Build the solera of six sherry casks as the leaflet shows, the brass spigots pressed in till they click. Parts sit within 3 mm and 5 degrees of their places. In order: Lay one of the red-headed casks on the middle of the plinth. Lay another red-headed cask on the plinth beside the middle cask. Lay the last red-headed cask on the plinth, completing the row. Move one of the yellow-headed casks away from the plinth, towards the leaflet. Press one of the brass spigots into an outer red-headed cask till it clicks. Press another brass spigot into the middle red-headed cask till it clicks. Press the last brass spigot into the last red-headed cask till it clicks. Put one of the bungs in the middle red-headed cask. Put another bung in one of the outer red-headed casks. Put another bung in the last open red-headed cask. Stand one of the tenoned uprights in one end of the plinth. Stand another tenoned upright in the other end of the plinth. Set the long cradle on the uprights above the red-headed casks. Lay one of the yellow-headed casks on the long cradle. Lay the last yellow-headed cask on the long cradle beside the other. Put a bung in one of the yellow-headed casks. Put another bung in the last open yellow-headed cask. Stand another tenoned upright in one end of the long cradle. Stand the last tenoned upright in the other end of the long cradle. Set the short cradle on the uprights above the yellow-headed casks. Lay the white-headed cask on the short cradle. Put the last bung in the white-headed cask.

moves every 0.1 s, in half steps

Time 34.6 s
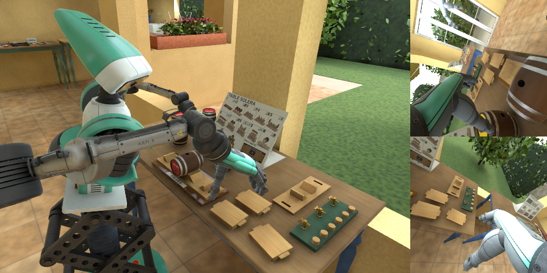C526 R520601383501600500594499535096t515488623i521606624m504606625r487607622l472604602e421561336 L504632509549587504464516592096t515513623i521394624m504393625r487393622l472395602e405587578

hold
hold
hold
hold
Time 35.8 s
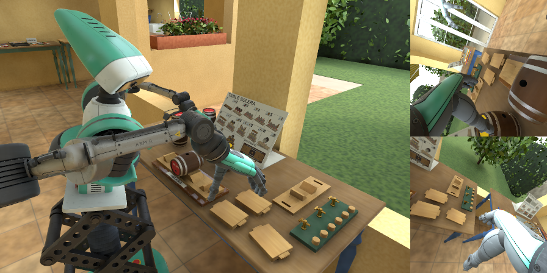C526 R519601382501600500594499535096t515488623i521606624m504606625r487607622l472604602e421561336 L504632508549587505464515592096t515513623i521394624m504393625r487393622l472395602e406588578

L521492550522502495500
L534486584535504491500
L543476616548504488500e497482500
L545464646558504488500e494476500
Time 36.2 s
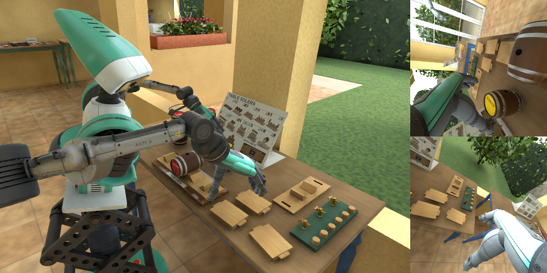C526 R519601382501600500594499535096t515488623i521606624m504606625r487607622l472604602e421561336 L511629525555580523467496594096t515513623i521394624m504393625r487393622l472395602e406586578

L540446668566506491500e494474500
L529430685571508497500e494474500
L513414694572508504500e494472500
L493402695569508510500e492472494
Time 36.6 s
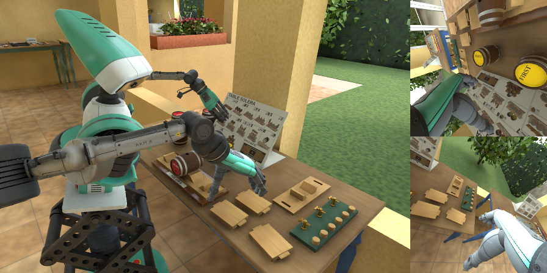C526 R519601382501600500594499535096t515488623i521606624m504606625r487607622l472604602e421561336 L518614564560559554471453583096t515513623i521394624m504393625r487393622l472395602e404580578

L471396688564508517500e490470495
L452394675557508520500e489476496
L438398655549508524500e489480496
L430408633538508526500e488476495
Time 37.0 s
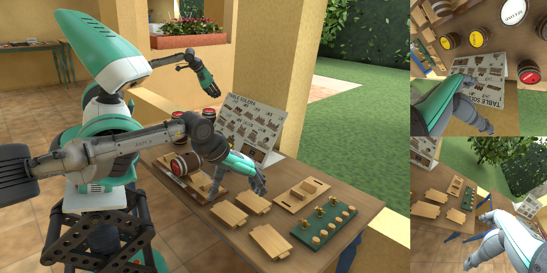C526 R519601382501600500594499535096t515488623i521606624m504606625r487607622l472604602e421561336 L510593601558541570485421559096t515513623i521394624m504393625r487393622l472395602e402576577

L427422609529508525500
L431436585521508522500
L442452562513506518500
L460466542509504513500
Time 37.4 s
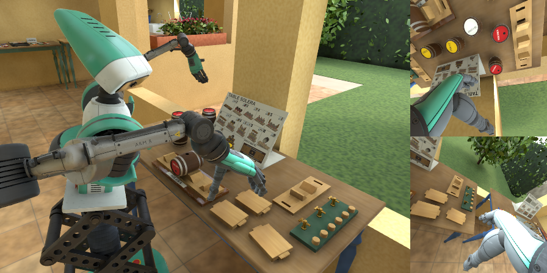C526 R519601382501600500594499535096t515488623i521606624m504606625r487607622l472604602e421561336 L496579620557539572501411547096t515513623i521394624m504393625r487393622l472395602e400573576

L477482522
hold
hold
hold
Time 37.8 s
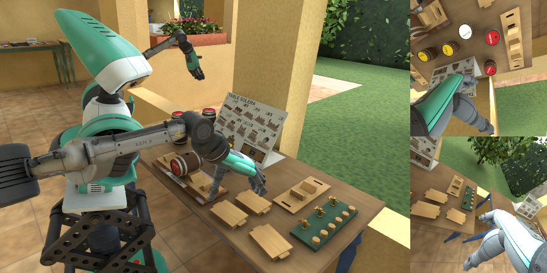C526 R519601382501600500594499535096t515488623i521606624m504606625r487607622l472604602e421561336 L493577623557539573504411545096t515513623i521394624m504393625r487393622l472395602e399572576

L500502500501500502500
L505516503506502510500
L515548511516508531500e527486498
L525588521529516559500e551480496
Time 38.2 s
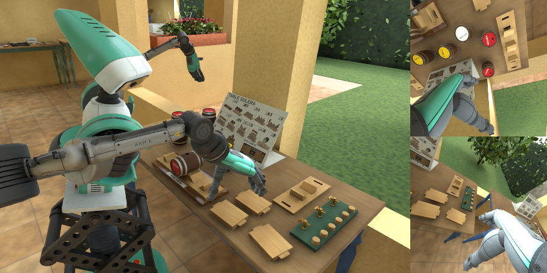C526 R519601382501600500594499535096t515488623i521606624m504606625r487607622l472604602e421561336 L494581623555540573514409540096t515513623i521394624m504393625r487393622l472395602e402571576

L529618528540524584500
L528634526547532605500
L522632523552536616500
L519616516550538618500
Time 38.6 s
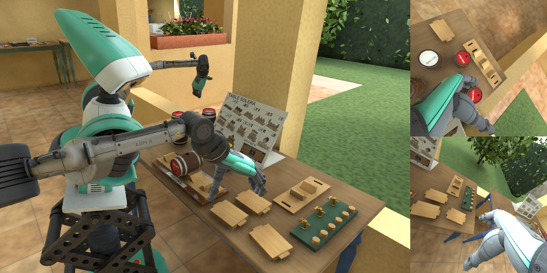C526 R519601382501600500594499535096t515488623i521606624m504606625r487607622l472604602e421561336 L499608629539549578576435502096t515513623i521394624m504393625r487393622l472395602e420570574

L516590507544534607500
L516564500534528586500
L512540495522518557500
L506520495513510528500
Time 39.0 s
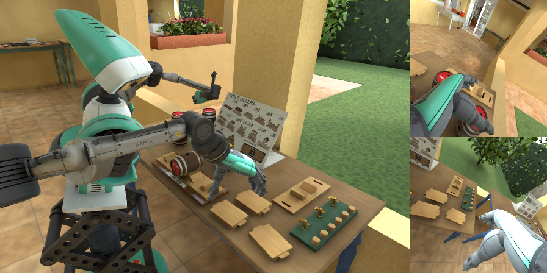C526 R519601382501600500594499535096t515488623i521606624m504606625r487607622l472604602e421561336 L501622630526548584596494474096t515513623i521394624m504393625r487393622l472395602e436574569

hold
hold
L500498500
Lt500501500i500499500m500499500r500499499l500499499
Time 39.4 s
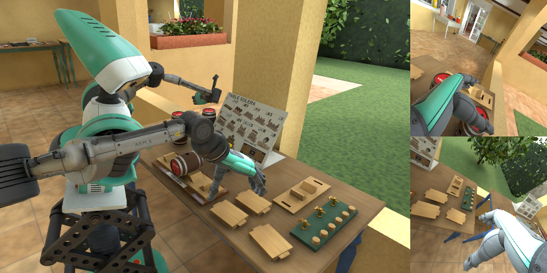C526 R519601382501600500594499535096t515488623i521606624m504606625r487607622l472604602e421561336 L502623630525547585596498472096t515513623i521394624m504393625r487393622l472395602e437575568

L503506500498500501500t500505497i500495497m500495497r500495497l500496497
L506516500t500505497
L508528501497500503500t500504498i500496498l500494496
L510536502t500502499
